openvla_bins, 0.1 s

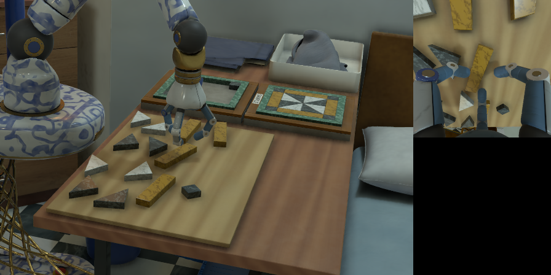R -54 5 1618, -7 91 42, 69 35 -63, 47, tips 0 -32 132, 27 16 133, -27 16 132. Base. Camera 723, 7 -91 -40

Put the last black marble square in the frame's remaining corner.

131 137 108 128 135 133 84 128 128 128 128 128 128 128 128 128 128 128 128
